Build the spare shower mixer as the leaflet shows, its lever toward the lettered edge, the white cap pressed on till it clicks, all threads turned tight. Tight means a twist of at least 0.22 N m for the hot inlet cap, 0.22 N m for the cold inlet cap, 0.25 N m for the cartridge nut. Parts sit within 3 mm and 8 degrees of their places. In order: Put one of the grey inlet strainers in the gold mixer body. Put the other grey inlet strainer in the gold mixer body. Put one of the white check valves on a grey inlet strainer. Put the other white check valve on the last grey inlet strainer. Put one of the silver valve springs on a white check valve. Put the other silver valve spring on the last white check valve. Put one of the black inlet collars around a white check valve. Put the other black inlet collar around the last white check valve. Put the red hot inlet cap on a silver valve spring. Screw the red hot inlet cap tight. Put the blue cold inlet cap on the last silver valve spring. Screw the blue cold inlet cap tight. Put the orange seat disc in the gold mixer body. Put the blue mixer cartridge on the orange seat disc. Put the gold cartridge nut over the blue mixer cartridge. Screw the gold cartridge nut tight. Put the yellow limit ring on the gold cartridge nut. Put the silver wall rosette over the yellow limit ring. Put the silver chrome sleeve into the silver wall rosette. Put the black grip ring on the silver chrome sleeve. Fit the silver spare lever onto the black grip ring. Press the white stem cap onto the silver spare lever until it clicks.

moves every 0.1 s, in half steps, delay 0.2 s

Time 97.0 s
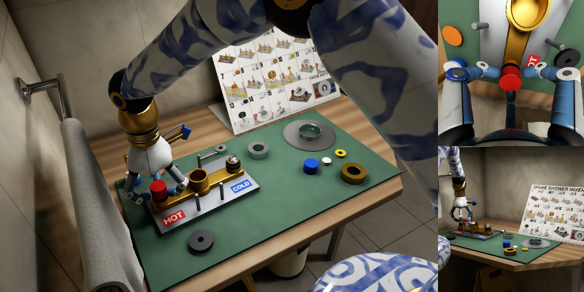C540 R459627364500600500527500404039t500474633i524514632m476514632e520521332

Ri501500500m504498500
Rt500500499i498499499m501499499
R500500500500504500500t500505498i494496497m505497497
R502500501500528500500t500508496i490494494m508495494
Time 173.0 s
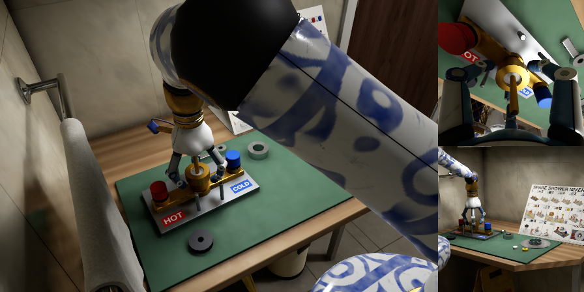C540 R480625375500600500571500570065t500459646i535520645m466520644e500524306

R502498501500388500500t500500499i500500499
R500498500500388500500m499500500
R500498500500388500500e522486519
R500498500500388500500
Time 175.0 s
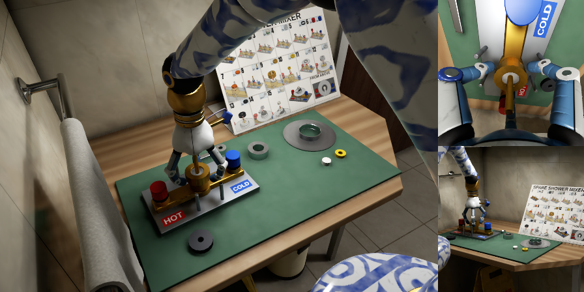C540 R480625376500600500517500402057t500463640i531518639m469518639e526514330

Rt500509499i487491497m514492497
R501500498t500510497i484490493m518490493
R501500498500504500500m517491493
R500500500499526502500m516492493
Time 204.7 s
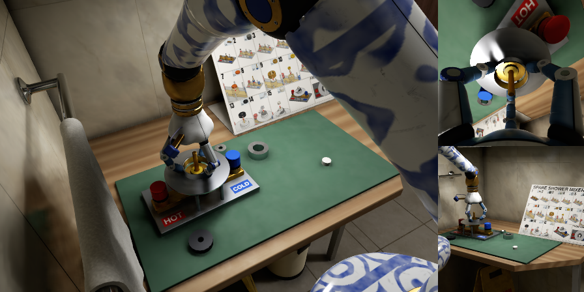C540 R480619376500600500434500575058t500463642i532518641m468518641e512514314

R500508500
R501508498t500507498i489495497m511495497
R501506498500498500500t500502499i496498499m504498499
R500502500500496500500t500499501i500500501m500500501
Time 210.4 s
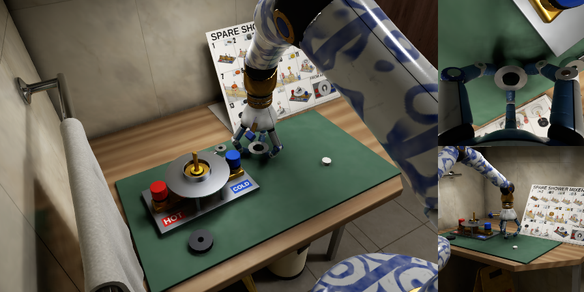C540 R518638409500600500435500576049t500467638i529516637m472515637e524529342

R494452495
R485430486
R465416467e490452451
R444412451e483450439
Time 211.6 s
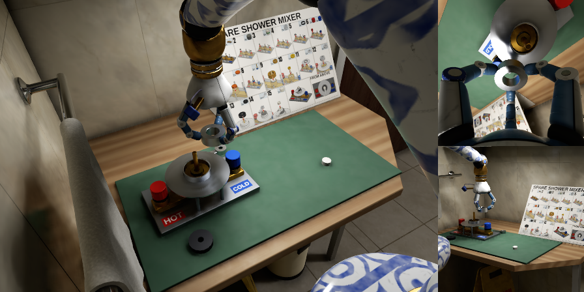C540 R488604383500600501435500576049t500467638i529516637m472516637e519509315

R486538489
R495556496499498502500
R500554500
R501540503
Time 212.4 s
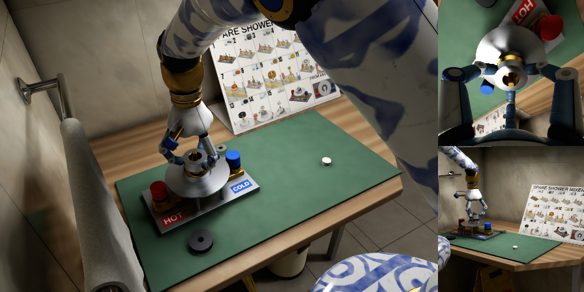C540 R480615376500600500434500575049t500467638i528516637m472516637e514512314

Rt500503499
R500502500
R500506500
R500510500
R500510500e490506497
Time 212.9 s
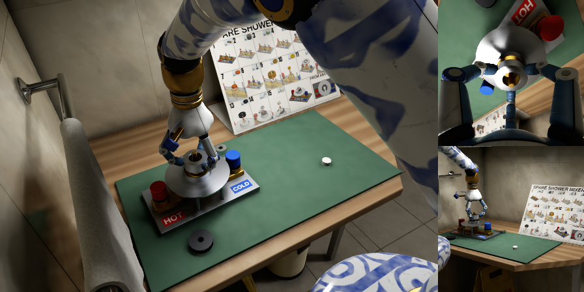C540 R480616376500600500434500575049t500467638i528516637m472516637e514512314

R501510498
R501510498
R500508500
R499508502t500504498i493497497m506498498
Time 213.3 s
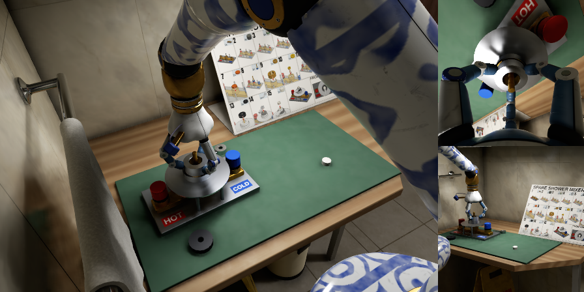C540 R480618376500600500434500575049t500467638i528516637m472516637e513514314

R500504500500498500500t500501500i498499499m502499499
Rt500499501i500500501m500500501
Ri501500502m499501502
R500498500500502500500t500498502i501501503m499501503
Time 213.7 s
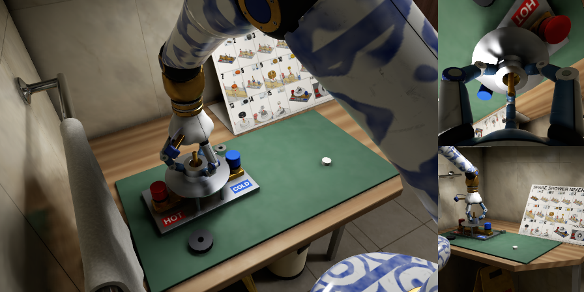C540 R480619376500600500433500575050t500467638i529517637m472516637e512514315

R500496500t500497504i501501504m498501504
R500494500t500495505i503502506m497501505
Rt500495504i503502504m498501503
Ri502501501m498502501
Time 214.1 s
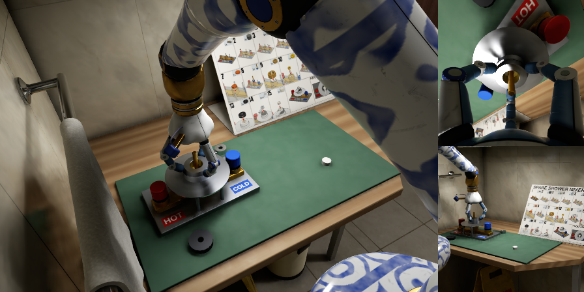C540 R480619376500600500434500575056t500464641i531518641m469518641e512514314

Rt500498500i502501499m498502500
Rt500499499
R502498501m498501500
R502488501i501501500
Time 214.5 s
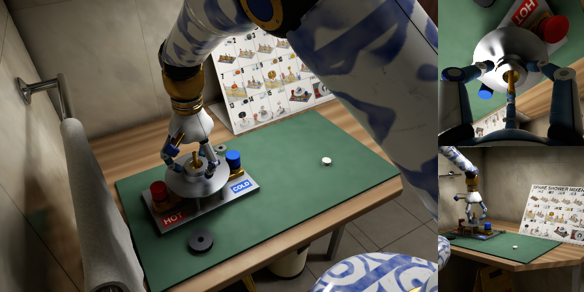C540 R480618376500600500434500575063t500460644i534519643m467520643e513514314

R500474500
R499452497
R501438494500502500500t500502498i498499497m502499497
R502444481500504500500t500504497i499499500m501499500
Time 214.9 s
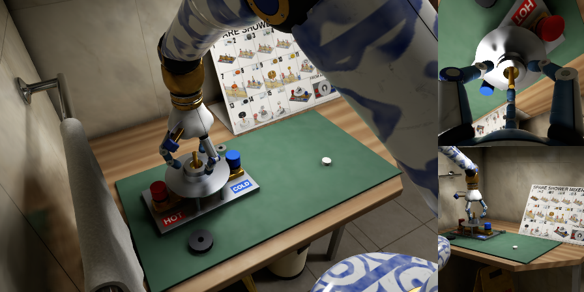C540 R480615376500600500434500575065t500459643i535520643m465520643e513513314

R503462466500506500500t500504499i495497499m505497499
R503486444498510499500t500500498i499499497m501499497
R501508423498514499500t500501499i500500499m500500499
R502530408499522497500t500503499i497498499m503498499
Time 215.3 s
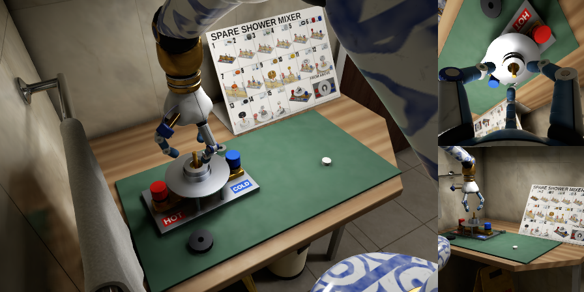C540 R480604371499600500437499577058t500463641i532519642m468519642e518507309

R504546404500526500500t500500499i500500498m500500498
R504564413500526500500t500501500i499499499m501499499
R502578426498524499500t500502499i496498498m504498498e475512473
R500582449498518499500t500499499i501501499m499501499e464524487
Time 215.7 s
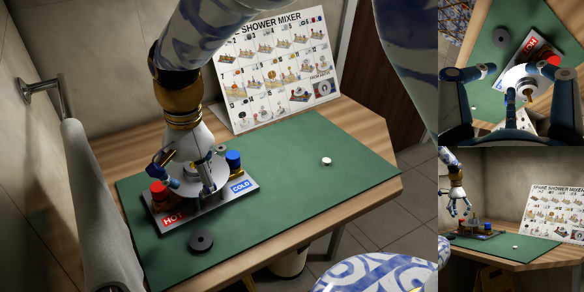C540 R481612351499600501450499587055t500464640i530518640m470518639e520502299

R501578470500512500500t500500499i499500499m501499499
R502560486499506502500t500503498i496498498m504498498
R500538496499502502500t500499499i502501499m498501499
R500516500
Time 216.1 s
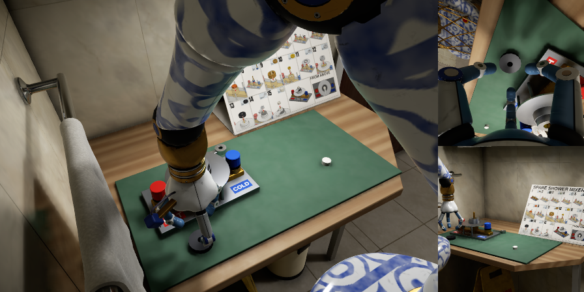C540 R481629342501600501461500592054t500464639i530517638m470517638e514506295

hold
Rt500499500
hold
R502502501
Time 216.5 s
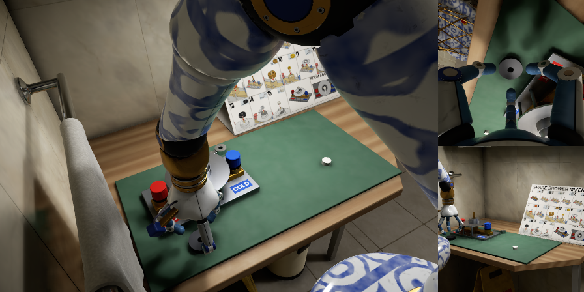C540 R481632342500600500462500592057t500464638i531518638m469518637e512508297

R502508501
R502516501
R502526501
R502532501
R502526501
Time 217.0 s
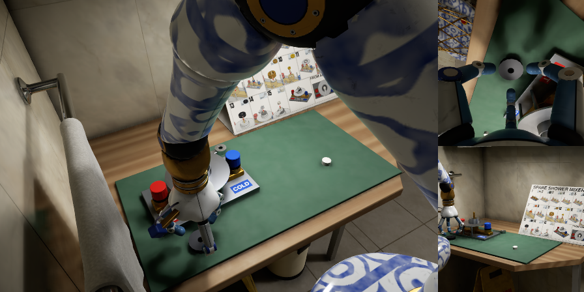C540 R482634342500600500462500592057t500464638i532518638m468518637e511509298

R501516503t500502498i497498497m503498497
R500512500t500506495i495497495m505497495
R498508499
R500506500t500503497i496498498m504498498
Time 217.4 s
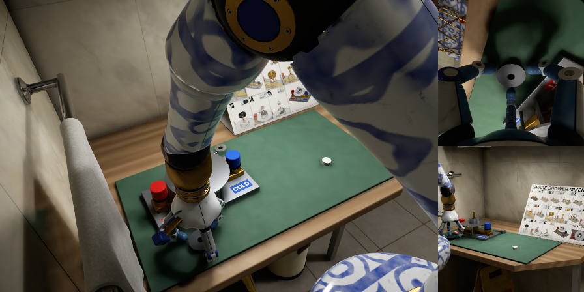C540 R482640342500600500462500592056t500464637i531518637m469518637e508512300

R502504501i496498499m504498499
Rt500498503i499499500m502499500
R500502500t500500503i497498498m504498498
Rt500503502i494496497m506496497
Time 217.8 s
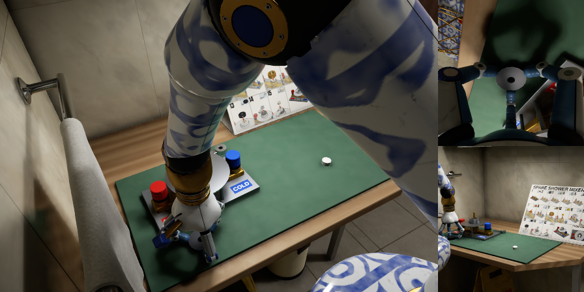C540 R482641342500600500461500592047t500469633i527516633m473515633e508513301

Rt500504500i493496496m507496496
Rt500504499i491496497m509495497
Rt500505496m508496497
R500500500
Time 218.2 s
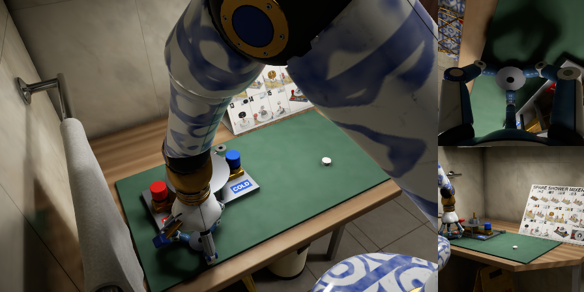C540 R482641342500600500461500592045t500468635i526514632m475514632e508513301

R500494500
R500480500
R500460500500498500500
R500444500500496500500
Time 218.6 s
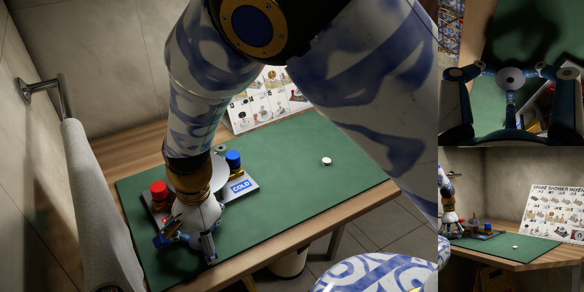C540 R482641342500600500461500592044t500468634i526514632m475513632e508513301

R501434503500494500500
R501430507500490500500
R500430529499486497500
R497432552499480497500
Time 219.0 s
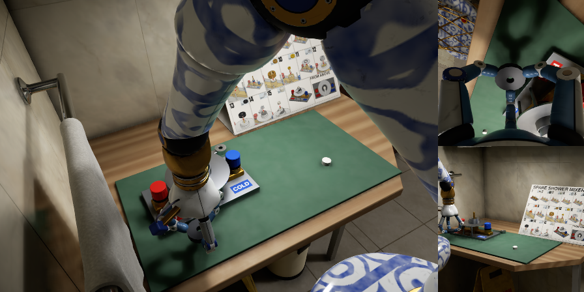C540 R482630342499600500459499591044t500468633i526514632m475513632e514507297

R496436578501476498500e508500524
R496438591500476500500e501508534
R494444597500478500500
R494454595500480500500
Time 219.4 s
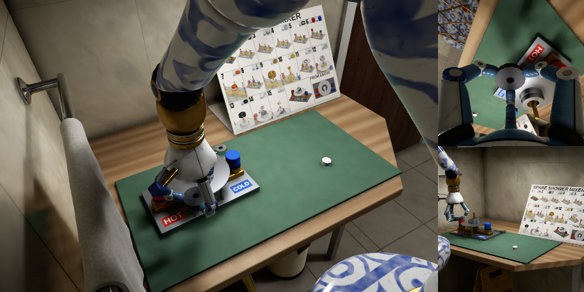C540 R481617350500600500449500586044t500468633i526514632m475513632e519503299

R498470579500486500500
R498486559
R498500537502498501500
R498512517
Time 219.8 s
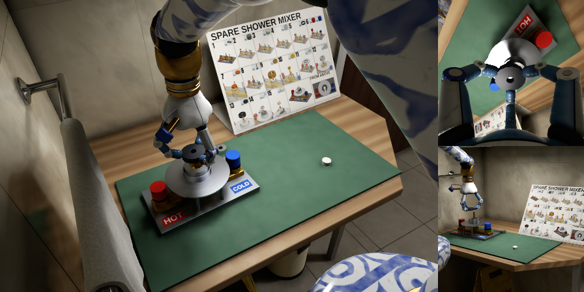C540 R480605372500600499435501576044t500468633i526514632m475513632e518507309

hold
R500504500
Rt500504499i492496496m509497496
hold
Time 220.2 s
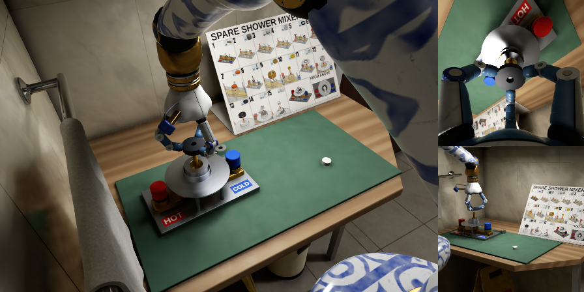C540 R480606377500600500434500575044t500468633i526514632m475513632e516510312

hold
R500502500
R500508500
R500510500
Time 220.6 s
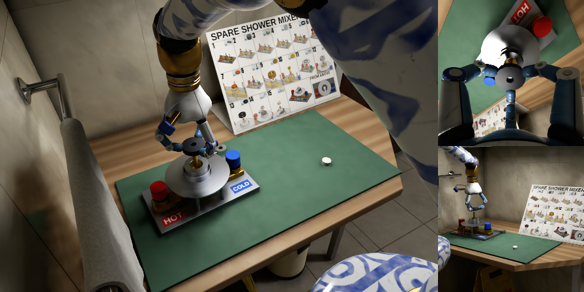C540 R480607377500600500434500575044t500468634i526514632m475514632e516510312

R500510500
R500510500
R498510499
R498510499
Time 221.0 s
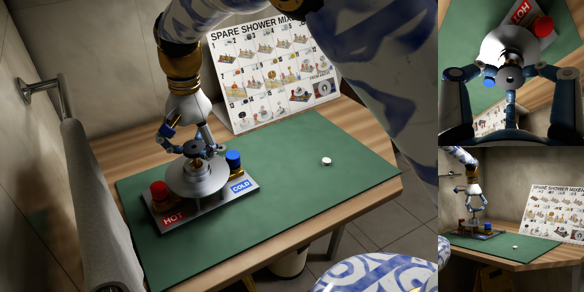C540 R480608377500600500434500576044t500468634i526514632m475514632e516510313

R500510500
R500510500
R500510500
R500510500
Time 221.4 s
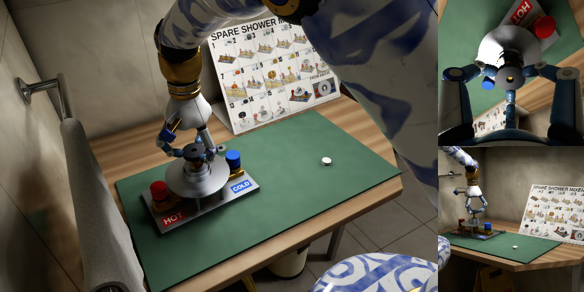C540 R479611377500600500434500576044t500468634i526514632m475514632e515511313

R500510500
R500510500
R501510498
R501510498
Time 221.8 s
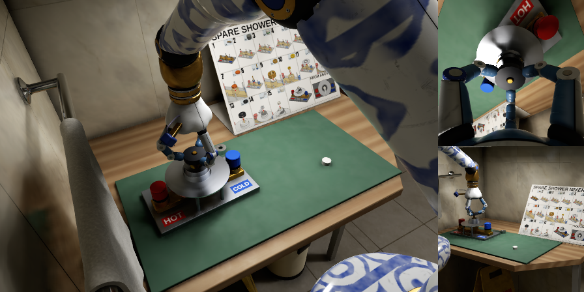C540 R479613377500600500434500576044t500468634i526514632m475514632e514512314

R500510500
R500512500
R500512500
R500510500
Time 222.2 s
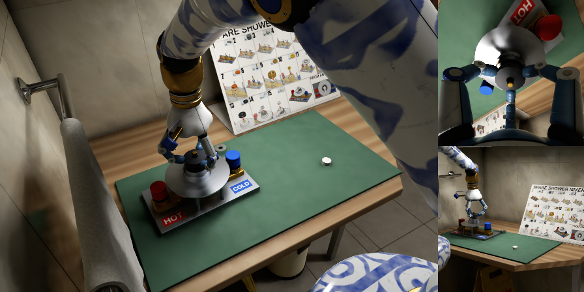C540 R479615376500600500434500576044t500468634i526514632m475514632e514513314

R500508500t500503499i494497497m506497497
R501504498500498500500t500501500i498499499m502499499
R501500498500496500500t500500501i501500500m499500500
R500498500500498500500t500499501i501501500m499501500
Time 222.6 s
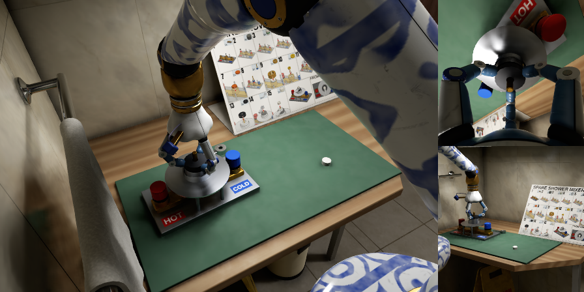C540 R479618377500600500434500576044t500468634i526514632m475514632e513514315

R500498500500502500500t500497503i501501500m499501500
R500496500i502501502m498501501
Rt500493507i506503508m494504507
R500498500t500493506i505504507m494504507
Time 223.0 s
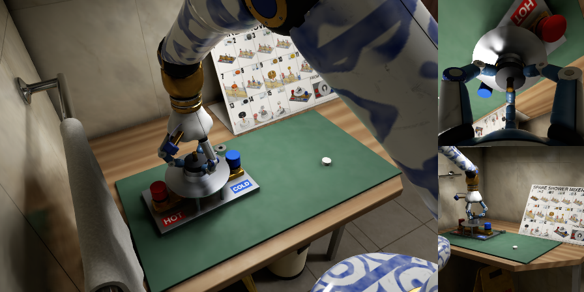C540 R479618376500600500434500575047t500467635i528515632m474515632e513514315

Rt500497503
Rt500498500
hold
R502498501t500501498
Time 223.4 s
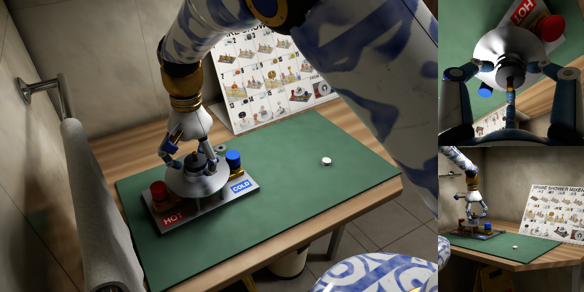C540 R479617376500600500434500575061t500460642i533519639m467519639e513514315

R502486501t500503498
R502474501t500502499
R501466503
R504466511
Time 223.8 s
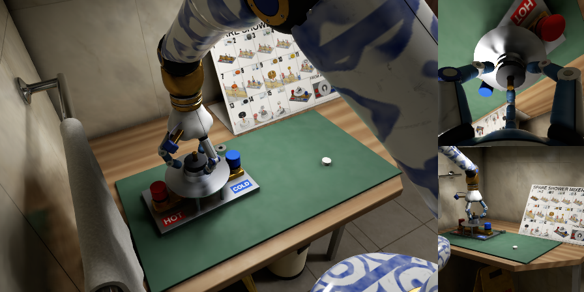C540 R479616377500600500434500575060t500461640i533519640m467519639e514513315

R511474532
R519486549
R519494549
R514498536e496514518
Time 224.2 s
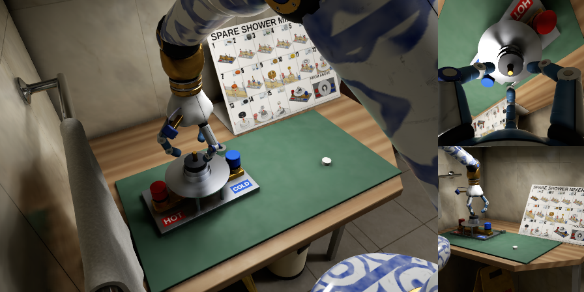C540 R480610378500600500434500575060t500462640i533519640m467519639e516512315

R507500519
hold
hold
hold
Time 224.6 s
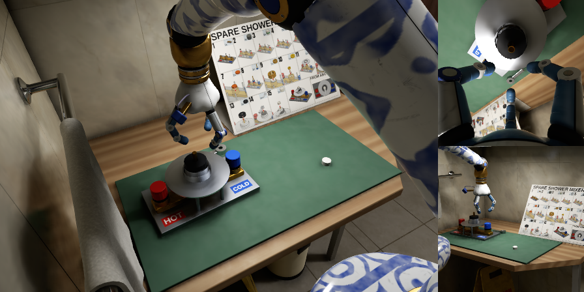C540 R483609387500600500434500575060t500462640i533519640m467519639e515515320

Rt500498501i502501501m498501501
Rt500488506i510506506m490506506
Rt500472509i520511508m476514509
Rt500463506i529517506m467519506
Rt500469501i526515502m476514502
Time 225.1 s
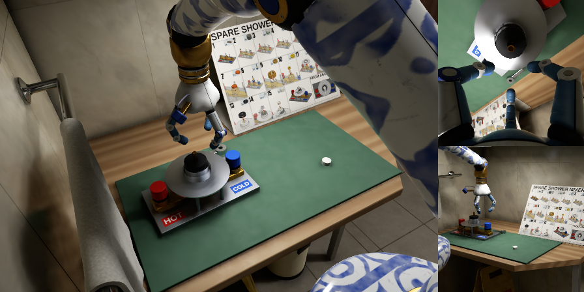C540 R483609387500600500434500575066t500459641i535520641m465520641e515515320

Ri520512499m483510498
Rt500493499
hold
Rt500499500
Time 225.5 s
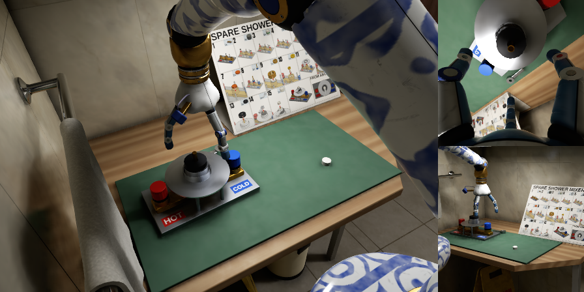C540 R483609387500600500434500575139t500421647i566538647m434538647e515515320

hold
Rt500510500i495497500m505497500
R503500504t500512500i490494500m510494500
R505502509500502500500t500511500i490494500m511494500
